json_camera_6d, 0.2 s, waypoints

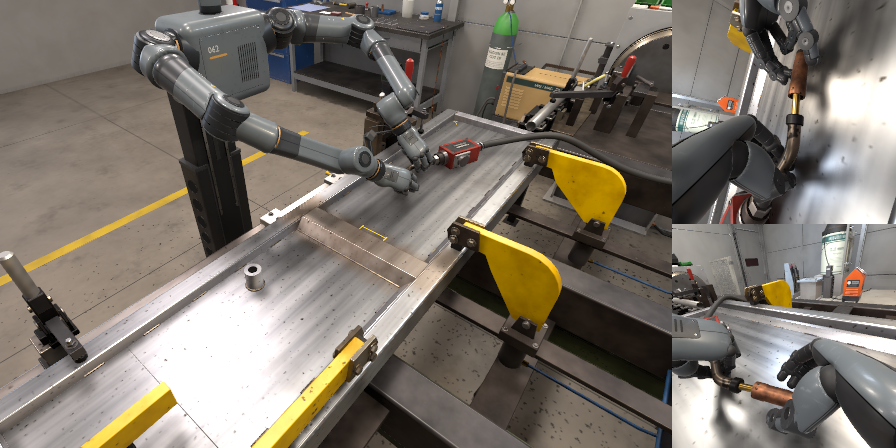R 203 -126 1210, 23 20 95, 93 23 -28, 39, tips 17 19 124, 26 74 124, 6 75 124, -13 40 66. L 278 -193 1315, 38 53 76, -46 -61 65, 2, tips 17 -35 123, 24 -52 124, 6 -57 124, -14 -59 120. Camera 787, 1 -78 -63
{"right": {"position": [0.203, -0.126, 1.210], "rotation": [0.274, -0.953, 0.130, 0.933, 0.231, -0.277], "gripper": 0.039, "thumb": [0.017, 0.019, 0.124], "index": [0.026, 0.074, 0.124], "middle": [0.006, 0.075, 0.124], "ring": [-0.013, 0.040, 0.066]}, "left": {"position": [0.278, -0.193, 1.315], "rotation": [-0.807, 0.591, -0.012, -0.456, -0.610, 0.648], "gripper": 0.002, "thumb": [0.017, -0.035, 0.123], "index": [0.024, -0.052, 0.124], "middle": [0.006, -0.057, 0.124], "ring": [-0.014, -0.059, 0.120]}}

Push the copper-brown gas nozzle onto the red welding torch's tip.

{"right": {"position": [0.203, -0.124, 1.211], "rotation": [0.273, -0.953, 0.129, 0.932, 0.230, -0.279], "gripper": 0.033, "thumb": [0.017, 0.023, 0.124], "index": [0.026, 0.071, 0.124], "middle": [0.006, 0.071, 0.124], "ring": [-0.013, 0.040, 0.066]}, "left": {"position": [0.277, -0.194, 1.314], "rotation": [-0.800, 0.599, -0.017, -0.466, -0.605, 0.645], "gripper": 0.000, "thumb": [0.018, -0.052, 0.117], "index": [0.024, -0.050, 0.123], "middle": [0.006, -0.045, 0.119], "ring": [-0.014, -0.056, 0.119]}}
